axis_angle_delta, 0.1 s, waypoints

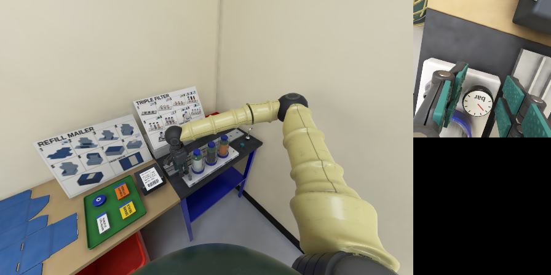R 617 -26 868, 0 0 -100, 93 36 0, 46. Base. Head -16 39. Camera 133 -25 1464, 75 -22 -63, -28 -96 0

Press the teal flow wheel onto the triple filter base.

position: 0.0 0.0 4.4; rotation: 0.03 1.00 0.01 0.1
base: 0.0 0.0 0.0
head: 0.4 0.1
